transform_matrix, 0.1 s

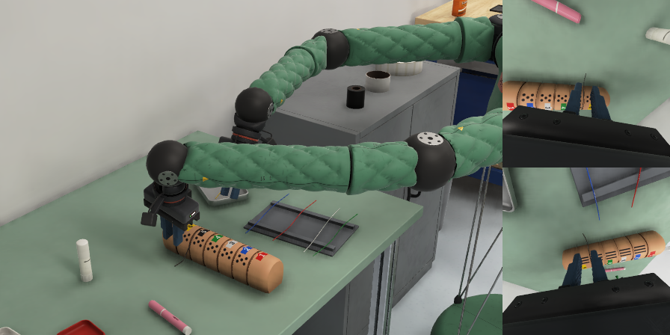R 924 325 113, 30 36 -88, -78 63 0, 18. L 1048 512 117, 4 -28 -96, 76 -62 21, 18. Camera 938 1772 923, -4 -89 -46, -100 5 -1
right matrix: -0.557 -0.776 0.295 0.924 -0.686 0.630 0.364 0.325 -0.469 0.001 -0.883 0.113; gripper: 0.018
left matrix: 0.652 0.757 0.040 1.048 0.735 -0.617 -0.280 0.512 -0.187 0.212 -0.959 0.117; gripper: 0.018

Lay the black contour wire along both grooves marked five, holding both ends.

right matrix: -0.557 -0.777 0.294 0.923 -0.686 0.630 0.364 0.325 -0.468 0.001 -0.883 0.113
left matrix: 0.651 0.758 0.040 1.047 0.735 -0.617 -0.280 0.512 -0.187 0.212 -0.959 0.118
